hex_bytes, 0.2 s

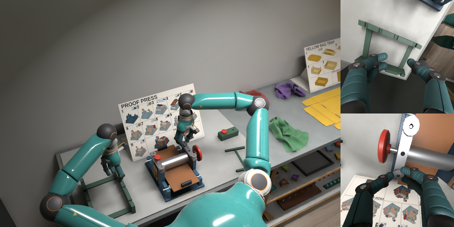R 66 1015 1051, 0 100 0, -75 0 -66, 14, tips 0 -16 144, 12 15 145, -12 16 146. L -232 997 833, 1 100 -1, 70 -1 -71, 42, tips 0 30 146, 12 -29 146, -12 -29 146. Base. Camera 1177, 0 63 78, 100 0 0

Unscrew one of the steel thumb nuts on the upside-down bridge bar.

7F08047FD816806252FFF8008167F98007F17FA8007F07F8800800800800800800AA9800800800800800800800800800800800800
